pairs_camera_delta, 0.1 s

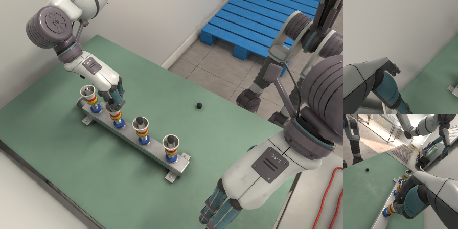R -182 -44 756, 1 56 83, 84 45 -32, 12, tips 22 39 153, 34 68 155, 9 76 154. L 119 149 464, 2 55 83, 77 -54 35, 119, tips 21 13 152, 30 -130 154, 6 -130 154. Base. Camera 794, -2 -55 -83

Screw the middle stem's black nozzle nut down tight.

R: position x=+0 y=+1 z=+0 rotation rx=+0.5 ry=+1.0 rz=+1.7 grip=-12 thumb thumb_x=+0 thumb_y=+10 thumb_z=-2 index index_x=-1 index_y=-3 index_z=-2 middle middle_x=+0 middle_y=-5 middle_z=-1 | L: position x=+0 y=+1 z=+0 rotation rx=+0.1 ry=+0.0 rz=+0.0 | base forward=+0 left=+0 turn_left=+0.0
